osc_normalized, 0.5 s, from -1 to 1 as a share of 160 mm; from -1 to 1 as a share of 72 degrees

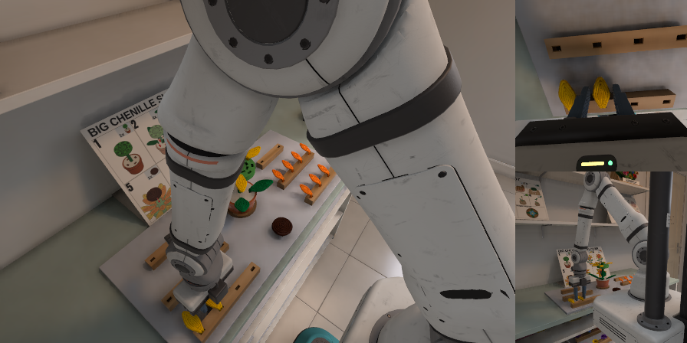R 422 117 42, 1 0 -100, 3 -100 0, 37. Base. Camera 218 222 644, 43 -55 -71, -78 -63 2

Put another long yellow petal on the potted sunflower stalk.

[0.002, 0.000, 0.004, 0.000, 0.000, 0.000, 1.00, 0.000, 0.000, 0.000]
